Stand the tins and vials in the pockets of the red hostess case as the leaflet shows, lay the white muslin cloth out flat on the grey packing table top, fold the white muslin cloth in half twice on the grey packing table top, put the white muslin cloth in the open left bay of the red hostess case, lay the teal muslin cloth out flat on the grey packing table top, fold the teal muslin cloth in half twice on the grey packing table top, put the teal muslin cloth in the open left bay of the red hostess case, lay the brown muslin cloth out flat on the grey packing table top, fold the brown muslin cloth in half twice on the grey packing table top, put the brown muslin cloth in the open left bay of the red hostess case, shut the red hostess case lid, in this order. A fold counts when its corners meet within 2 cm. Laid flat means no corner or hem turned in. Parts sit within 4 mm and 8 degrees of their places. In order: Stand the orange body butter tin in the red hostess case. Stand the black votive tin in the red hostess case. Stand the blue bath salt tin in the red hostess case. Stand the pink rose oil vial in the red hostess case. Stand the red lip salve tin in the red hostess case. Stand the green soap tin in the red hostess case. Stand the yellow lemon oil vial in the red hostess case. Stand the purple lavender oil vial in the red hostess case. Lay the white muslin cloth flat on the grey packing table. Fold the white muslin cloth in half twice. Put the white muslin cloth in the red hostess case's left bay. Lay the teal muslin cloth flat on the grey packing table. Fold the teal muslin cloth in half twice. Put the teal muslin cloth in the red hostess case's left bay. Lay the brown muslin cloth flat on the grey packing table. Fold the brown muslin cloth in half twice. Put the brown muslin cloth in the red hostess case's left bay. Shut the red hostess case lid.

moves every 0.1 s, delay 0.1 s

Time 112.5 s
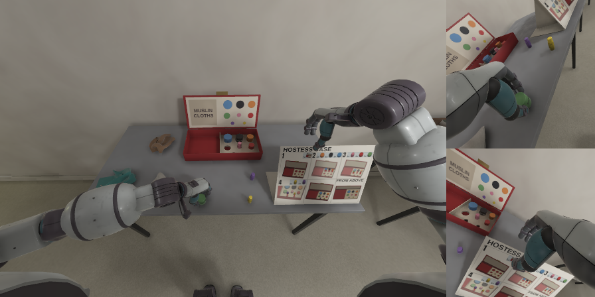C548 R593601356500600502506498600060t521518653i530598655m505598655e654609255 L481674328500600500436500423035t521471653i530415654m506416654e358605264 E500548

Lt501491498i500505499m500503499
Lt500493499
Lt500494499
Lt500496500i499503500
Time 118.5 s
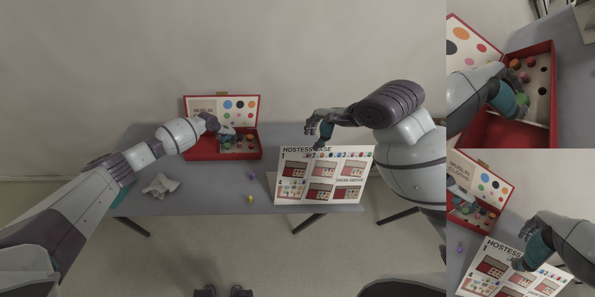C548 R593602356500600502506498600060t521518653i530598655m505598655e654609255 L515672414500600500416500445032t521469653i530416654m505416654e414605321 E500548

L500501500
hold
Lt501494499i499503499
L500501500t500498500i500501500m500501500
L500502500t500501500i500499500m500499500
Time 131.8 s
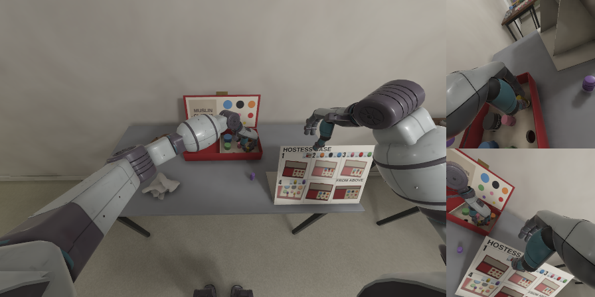C548 R593602356500600502506498600060t521518653i530598655m505598655e654609255 L544667402500600500404500474008t522456653i530427655m506429655e431603327 E500548

L500503500
hold
hold
hold
L500502500
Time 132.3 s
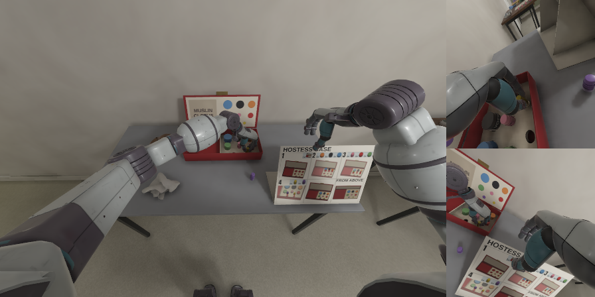C548 R593602356500600502506498600060t521518653i530598655m505598655e654609255 L544668402500600500404500474008t522456653i530427655m506429655e431604327 E500548

L500504500
L500505500
L500504500
hold
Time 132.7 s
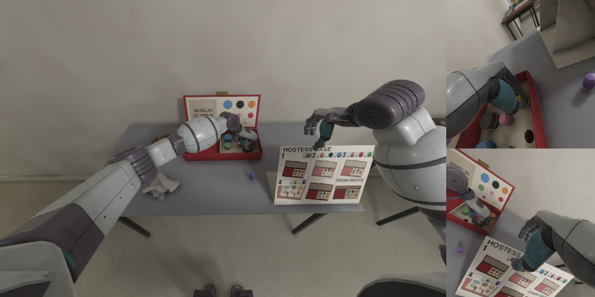C548 R593602356500600502506498600060t521518653i530598655m505598655e654609255 L544670402500600500404500474008t522456653i530427655m506429655e431604327 E500548

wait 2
L500501500t500498499i500502499
L500502500t500501500i500501500m500501500
Li500499500m500499500
hold
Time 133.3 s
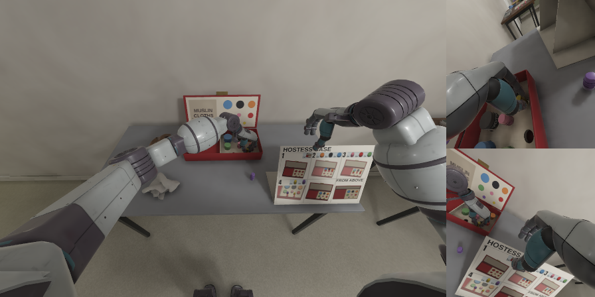C548 R593601356500600502506498600060t521518653i530598655m505598655e654609256 L544670402500600500404500474008t522457653i530427654m506430654e432605327 E500548

Lt500501500i500498500m500498500
Li500498500m500498500
Lt500505500i500495500m500494500
Lt500505500i500495500m500493500
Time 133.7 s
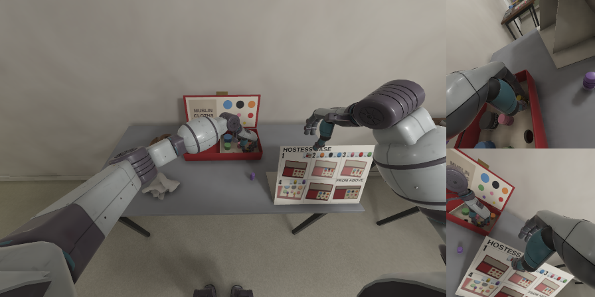C548 R593602356500600502506498600060t521518653i530598655m505598655e654609255 L544670402500600500404500474011t522458653i530425655m506428655e432605327 E500548

Li500497500
hold
hold
hold
L500492500
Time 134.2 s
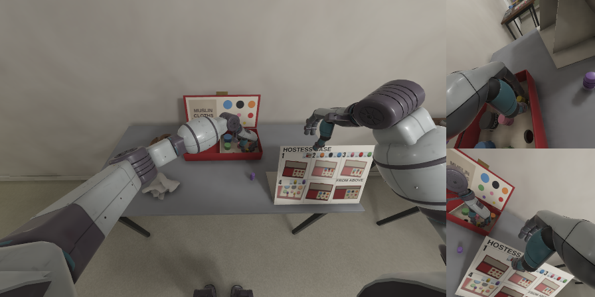C548 R593602356500600502506498600060t521518653i530598655m505598655e654609255 L544670402500600500404500474022t521463653i530421655m506421655e432605327 E500548

L500484500
L500479500
L500481500
L500481500
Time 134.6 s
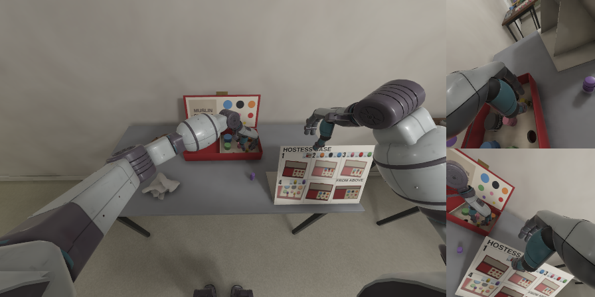C548 R593601356500600502506498600060t521518653i530598655m505598655e654609255 L544665402500600501404501474022t521463653i530421655m506421655e430603327 E500548

L500482500
L500489500
hold
hold
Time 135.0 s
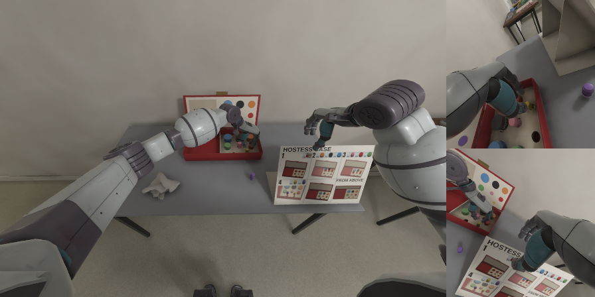C548 R593602356500600502506498600060t521518653i530598655m505598655e654609255 L544658402500600501404501474022t521463653i530421655m506421655e429600329 E500548

hold
L500497495500498500500t500501500i500499500m500499500
L501494488500496500500t500505500i500496500m500495500e490497499
L501492479500494500500t500508500i500492500m500492500
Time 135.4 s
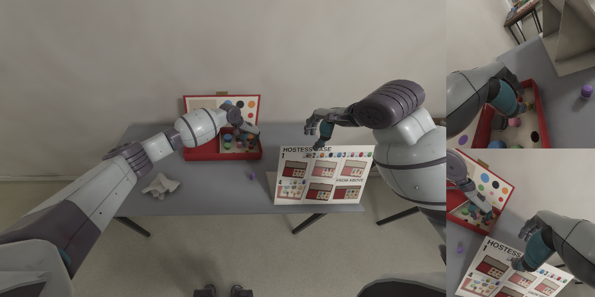C548 R593602356500600502506498600060t521518653i530598655m505598655e654609255 L544657401500600500404500473022t521463653i530420655m506421655e429600328 E500548

L502491471500491500500t500510500i500491500m500490500
L503496464500488500500i500493500
L504499460500486500500
L504501459499486501500
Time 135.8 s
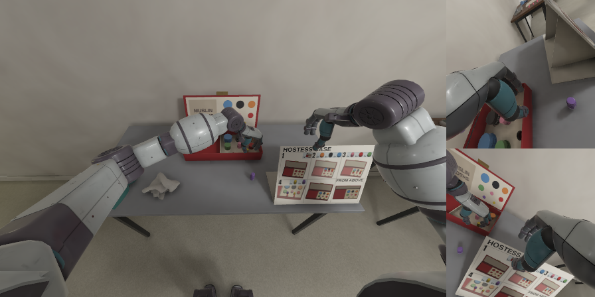C548 R593602356500600502506498600060t521518653i530598655m505598655e654609255 L545654390500600501408501460042t521473653i530411655m506410655e421602326 E500548

L505501459499486500500
L504502459500486500500
L504505459500487501500
L504510467500491501500
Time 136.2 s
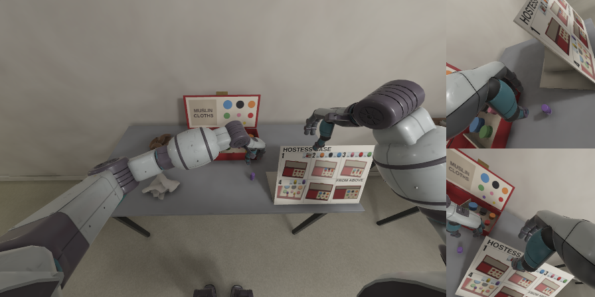C548 R593602356500600502506498600060t521518653i530598655m505598655e654609255 L546655370501600501420501440044t521474653i530410655m506409655e417609319 E500548

L503516476500494500500
L501517485
L501513490499498500500
L501506496
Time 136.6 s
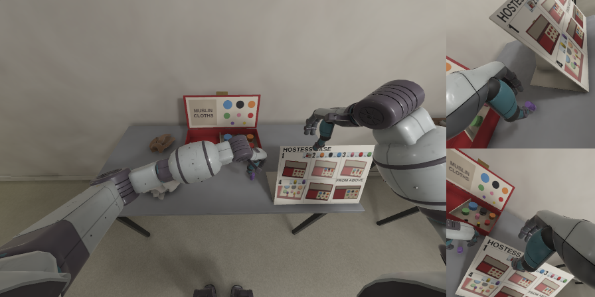C548 R593602356500600502506498600060t521518653i530598655m505598655e654609256 L547660361501600501425501433044t521474653i530410655m506409655e416616313 E500548

L501502498500500501500
L500500500
hold
hold
hold
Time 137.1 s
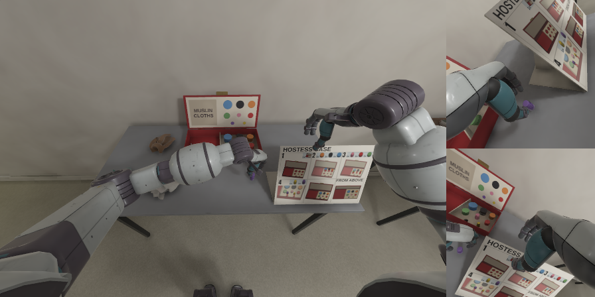C548 R593602356500600502506498600060t521518653i530598655m505598655e654609256 L547662360500600500426500433044t521474653i530410655m506409655e417617313 E500548

L500502500t500496500i500504500m500504500e499498502
L500505500i500502500m500501500
L500508500t501493499i500504499m500502499
L500510500t500499500i500502500m500502500
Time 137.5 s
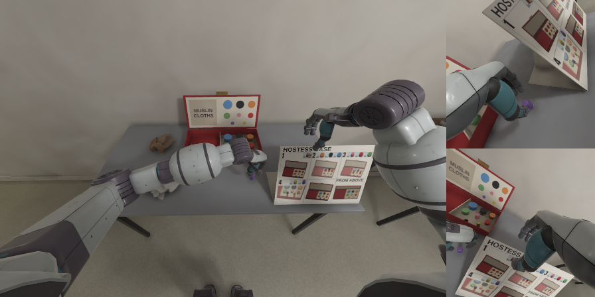C548 R593602356500600502506498600060t521518653i530598655m505598655e654609255 L547663360500600500426500433039t521471653i530412655m506411655e417617313 E500548

L500513499t500498500i500502500m500502500
L499514499t500502500i500499500m500500501
L499513500t500501500i500500501m500501500
L500510501i500500501
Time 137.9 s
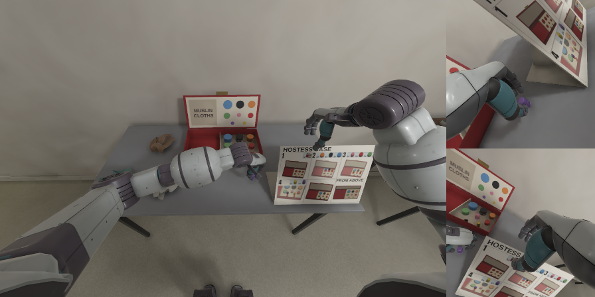C548 R593601356500600502506498600060t521518653i530598655m505598655e654609255 L547668359500600500426500433035t522469653i530414654m506413655e417619311 E500548

L500508500
L500505500i500500499
hold
L500501500
